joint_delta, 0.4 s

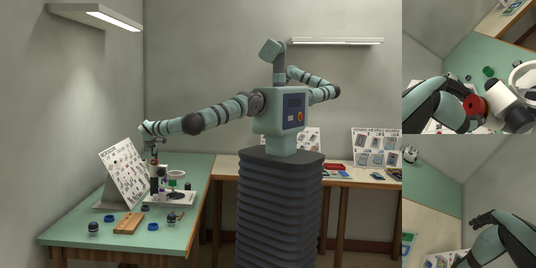R joints -52 85 78 117 126 -89 36, 304 -475 482, 0 0 -100, 100 7 0, 81, tips 13 -10 103, 18 89 104, 3 90 105. L joints 12 77 -19 87 125 -64 -37, 426 452 200, 0 -1 -100, -68 73 -1, 29, tips 16 -20 104, 20 -63 105, 4 -61 105. Torso joints 335. Base. Camera -843 1513 631, 66 -73 -17, -74 -67 2

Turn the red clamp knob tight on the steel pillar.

R500499500500500500499500t500500500i500500500m500500500 L491510499524473531530503t501502500i499498500m500498500 B500500500
